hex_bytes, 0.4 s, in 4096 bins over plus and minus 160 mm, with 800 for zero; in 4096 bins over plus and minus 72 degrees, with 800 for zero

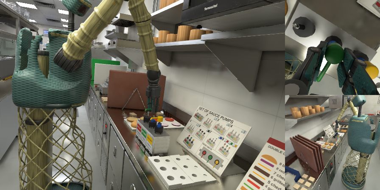R 101 306 1159, 10 99 8, 58 1 -81, 32. Base. Camera 544, 2 19 98, 99 -11 0

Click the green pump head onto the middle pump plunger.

7E38118A38028027F0CE1800800800
